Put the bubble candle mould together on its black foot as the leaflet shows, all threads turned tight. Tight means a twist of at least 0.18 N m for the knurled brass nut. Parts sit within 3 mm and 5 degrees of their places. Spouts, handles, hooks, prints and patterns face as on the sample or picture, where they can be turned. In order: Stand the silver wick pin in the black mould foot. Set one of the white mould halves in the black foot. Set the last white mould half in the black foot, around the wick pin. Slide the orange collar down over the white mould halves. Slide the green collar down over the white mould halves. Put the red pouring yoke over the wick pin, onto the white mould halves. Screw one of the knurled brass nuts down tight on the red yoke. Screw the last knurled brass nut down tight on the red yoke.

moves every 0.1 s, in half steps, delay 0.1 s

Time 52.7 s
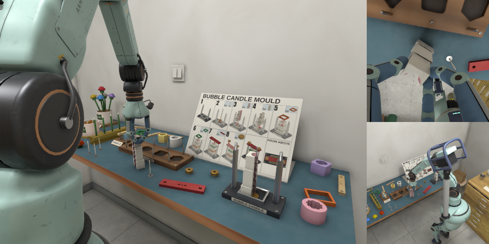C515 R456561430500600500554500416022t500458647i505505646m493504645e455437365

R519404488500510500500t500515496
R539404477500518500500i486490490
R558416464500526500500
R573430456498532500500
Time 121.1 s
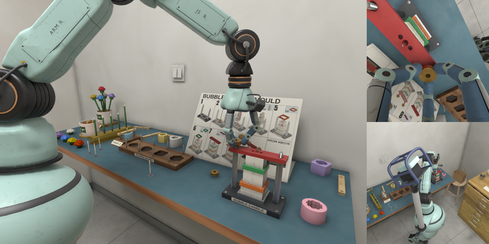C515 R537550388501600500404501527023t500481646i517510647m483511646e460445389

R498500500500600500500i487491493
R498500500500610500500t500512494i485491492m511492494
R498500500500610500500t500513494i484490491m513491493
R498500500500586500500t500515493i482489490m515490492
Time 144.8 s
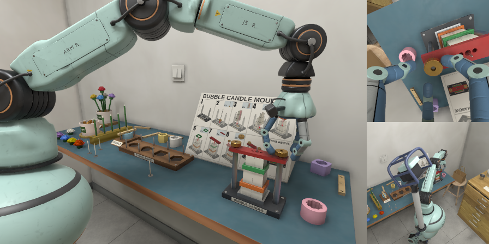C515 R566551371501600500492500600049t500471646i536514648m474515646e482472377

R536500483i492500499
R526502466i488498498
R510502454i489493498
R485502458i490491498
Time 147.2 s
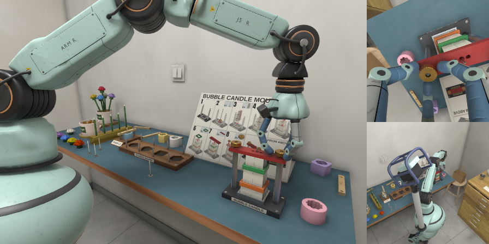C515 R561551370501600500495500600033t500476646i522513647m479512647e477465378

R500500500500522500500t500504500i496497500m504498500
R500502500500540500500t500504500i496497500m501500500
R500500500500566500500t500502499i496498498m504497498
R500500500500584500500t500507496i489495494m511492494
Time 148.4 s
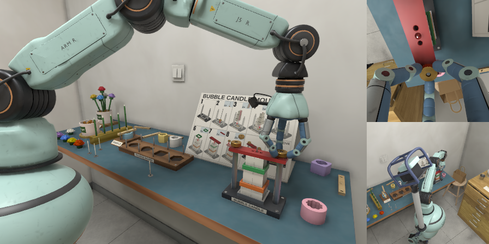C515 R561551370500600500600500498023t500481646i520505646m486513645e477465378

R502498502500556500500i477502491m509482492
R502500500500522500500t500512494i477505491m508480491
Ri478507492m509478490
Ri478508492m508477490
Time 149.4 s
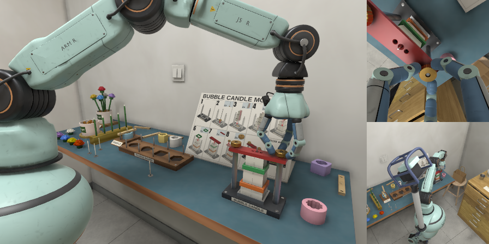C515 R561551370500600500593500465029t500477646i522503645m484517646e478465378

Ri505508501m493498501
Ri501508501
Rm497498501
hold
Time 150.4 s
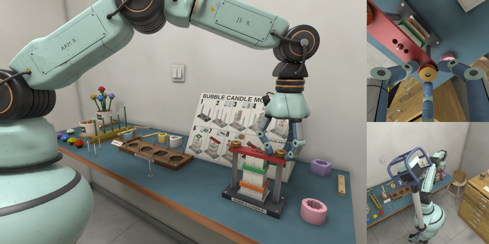C515 R561551370500600500593500465032t500477647i522513647m480512647e478465378

R500500500500502500500t500506500i495497500m505497500
Rt500503500i495497500m505497500
Rt500500499i495497500m501499500
R500500500500504500500t500505498i496498498m505497498
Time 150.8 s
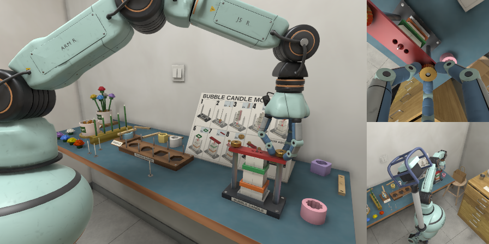C515 R561551370500600500593500464026t500479647i519511648m482511648e477465378

R500500500500516500500t500511496i489494494m512493494
R500500500500530500500t500513495i487493493m515491492
R500500500500538500500
R502500500500536500500t500512495i485494493
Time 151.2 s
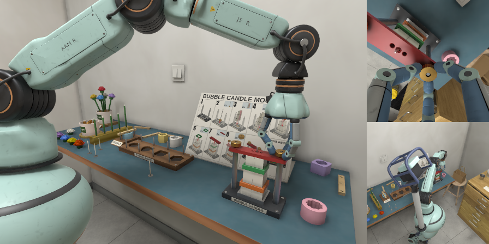C515 R561551370500600500585500447023t500481647i519508647m485511647e477465378

R502498500500522500500t500513494i482495491m513488491
Rt500515493i479495490m514486491
Ri478496489m514485490
hold
R502498502500502498500t500518491i474494487m517483488
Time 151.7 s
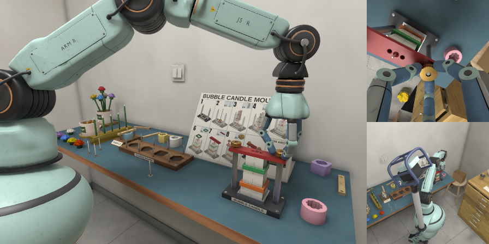C515 R561551370500600500579500439023t500481647i520507646m486512646e478465378

R502498502500506498500t500526485i465489477m526477478
R502498502500510500500t500528484i463488476m528476477
R502498500500516500500i463489475m527476476
R502498500500522498500i462489475m527475476
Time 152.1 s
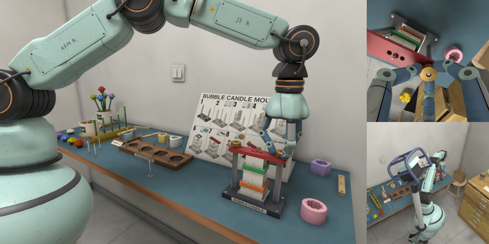C515 R561551370500600500575500434022t500482646i520506646m487512646e477465378

R504498501500528498500
R504498501500530500500i461492475m525474476
R504498501500520500500
Rt501527484i460493475m524472476
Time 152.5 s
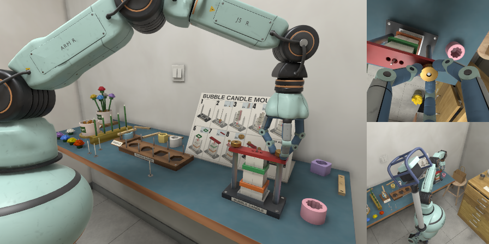C515 R561551370500600500563500422022t500482646i521505646m487512646e477465378

hold
Rt501527484i459494474
R504494499t501521489i467492481m522479482
R504480499t500507497i489497496m507492496
R500464502t500499500i501500500m499500500
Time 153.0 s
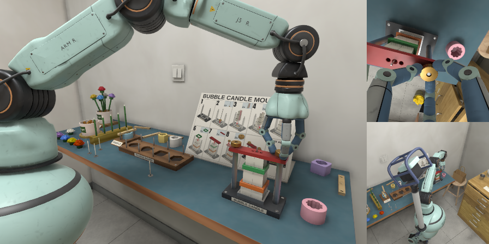C515 R561551370500600500563500422022t500482646i521505646m487512646e477465378

R488452514t500497500i502502500m497501500
R467454526500502498500t500496499i504503499m496503499
R445476541t500492500i504506500m492503500
R432490551i502506500m492501500
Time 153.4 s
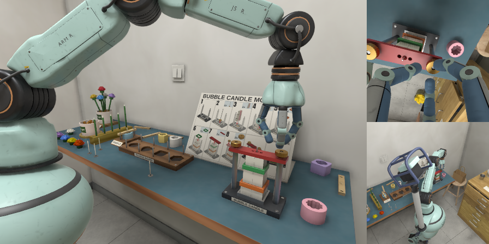C515 R556543374501600500562500421029t500478646i523507646m484514646e471455381

R426498556m494500501
R426506556i500503500
R443520543
R459532529
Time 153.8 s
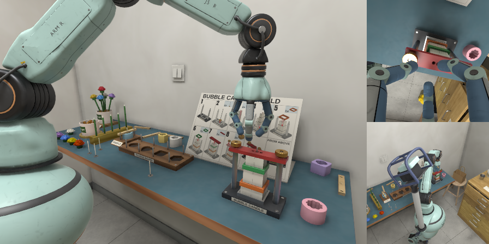C515 R542543384501600500562499421038t500473646i524513646m477514646e462446387

R480538515m499499500
R495534505
R500520500
hold
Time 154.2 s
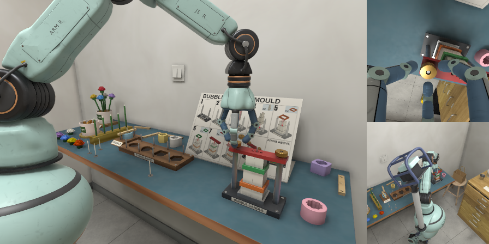C515 R537551388500600500562500421039t500473646i524514646m476513647e461446389

hold
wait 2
Rt500504500i496498500m505498500
R502500500500502500500
Rt500504500m505498500
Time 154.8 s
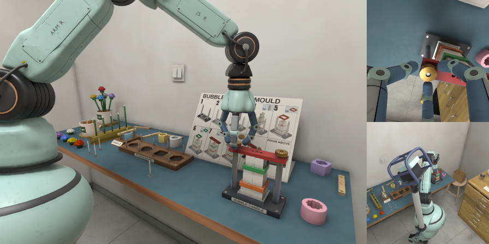C515 R537551388501600500561500421033t500476646i522512646m479512647e461446389

Rt500504500i496498500m504497500
R500502500500502500500t500504500i496498500m504497500
R500502500500504500500t500504500i496498500m500499500
R500500500500518500500t500499500i496498500
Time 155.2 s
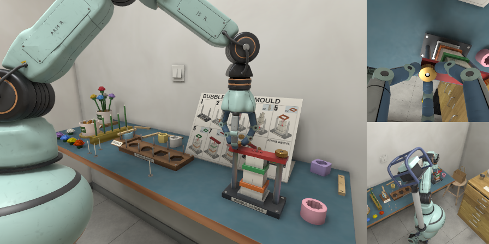C515 R537551388500600500560500420026t500479647i519511646m482511647e461446389

R500500500500538500500t500509496i489494495m513493494
R500502500500570500500t500517492i480489488m523487487
R500500500500590500500t500518491i478489486m524486485
R502500500500564500500t500519490i475491485m522484485
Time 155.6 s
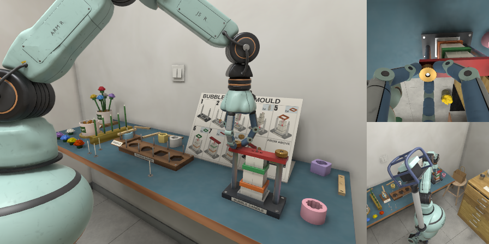C515 R537551388500600500517500402023t500480646i519506646m487513646e461446389

Rt500521489i471492483m521479484
Rt500518491i474496487m517478486
R500498500500500498500t500520489i471495484m519476483
Rt500523488i469494482m522474481
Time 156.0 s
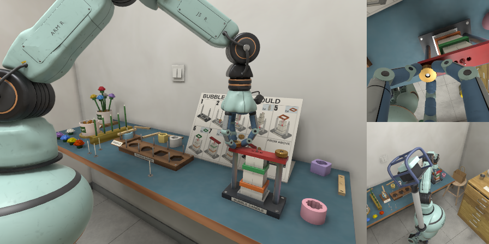C515 R537551388500600500508500400022t500481646i519505645m487514646e461446389

Rt500524487i467493480m523473479
Ri467494480m522472479
hold
Ri467495480m522471478
R502496498
R502496498500502500500
Rt501524487i466496481m522470478
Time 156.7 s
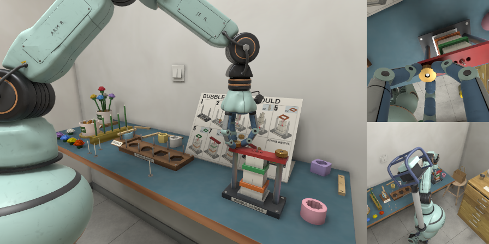C515 R537551388501600500508500400021t500481646i518505645m487513646e461446389

R500496500
Rt501524487i467497481m521469478
R500498500500504500500t501528483i464494476m526468472
R500498500500508500500t501528483i463493475m527467471
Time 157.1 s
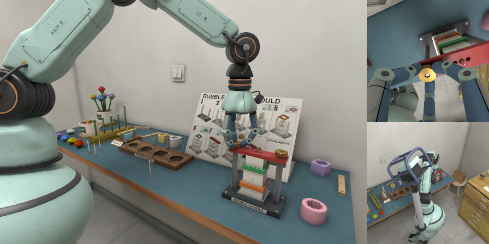C515 R537551388501600500507500400021t500481646i516507645m485512646e461446389

R500498500500514500500t501529482
R498498500500522500500t501529482m527467471
R498498500500528500500
R500498500500532500500
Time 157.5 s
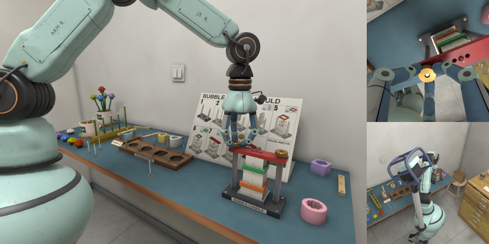C515 R537551388500600500494500400021t500481646i516507645m485512646e461446389

R500498500500528500500t501529483i464494476m526466471
hold
Rt501529482m526465470
hold
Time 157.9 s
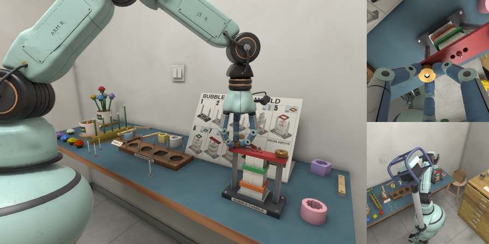C515 R537551388500600500483500402021t500481646i516507645m485512646e461446389

hold
R498476500t501516492i480495490m519481486
R498450500t500500501i500499500m501500500
R500420500500504498500t500498500i502500500m498501500
R498408500t500490502i510503502m492506501
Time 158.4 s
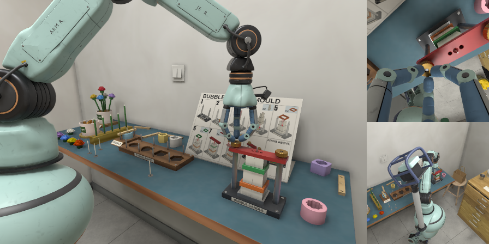C515 R537542388501600500482500402016t500482645i513506644m487510645e458443389

R500412500t500480501i519511502m481510501
R502416500t500476501i523514502m477511501
R500432500i518512501
R500450500
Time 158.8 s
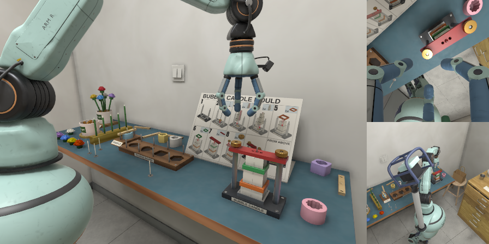C515 R537524388501600500481501402066t500458647i535519647m465521647e452439388

R500474500
hold
Rm499500500
hold
hold
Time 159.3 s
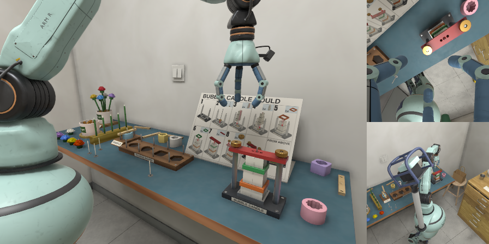C515 R537521388501600500481500402074t500455647i539522647m461523647e452438388

hold
hold
R500502500
hold
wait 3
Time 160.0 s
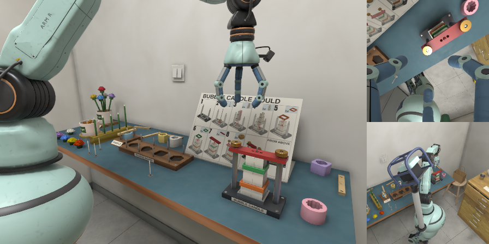C515 R537521388501600500481500402074t500455647i539522647m461523647e452438388

hold
hold
hold
hold
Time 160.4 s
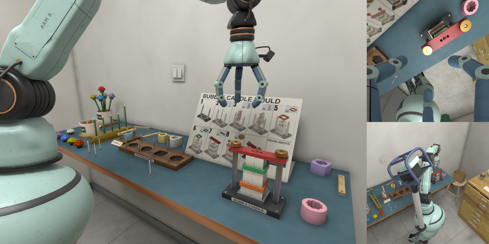C515 R537521388501600500481500402074t500455647i539522647m461523647e452438388

hold
hold
hold
hold
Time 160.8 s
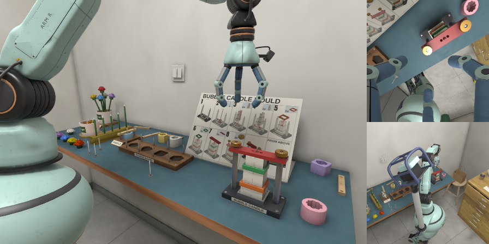C515 R537521388501600500481500402074t500455647i539522647m461523647e452438388

done
